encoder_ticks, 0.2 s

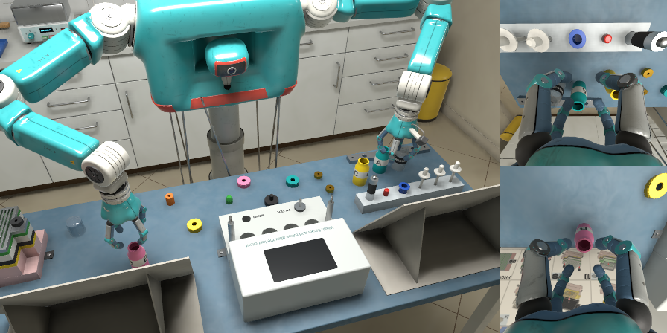R joints 55 64 -67 107 76 -79 9, 424 -309 130, 0 0 -100, 71 71 0, 50, tips 0 -32 123, 31 0 123, 0 31 123, -31 0 123. L joints 40 92 -66 122 -101 63 -3, 317 433 127, 0 0 -100, 70 -71 0, 50, tips 0 32 123, 31 0 123, 0 -32 123, -31 0 123. Torso joints 589. Base. Camera 1069 -171 838, -74 18 -65, 25 97 -2
2668,2779,1287,3263,2915,1154,2146,50,0,-32,123,31,0,123,0,31,123,-31,0,123,2498,3099,1294,3437,897,2760,2017,50,0,32,123,31,0,123,0,-32,123,-31,0,123,589,0,0,2048

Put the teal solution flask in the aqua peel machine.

2668,2779,1287,3263,2915,1154,2146,50,0,-32,123,32,0,123,0,32,123,-32,0,123,2495,3105,1295,3443,897,2757,2018,49,0,32,123,32,0,123,0,-31,123,-32,0,123,589,0,0,2048
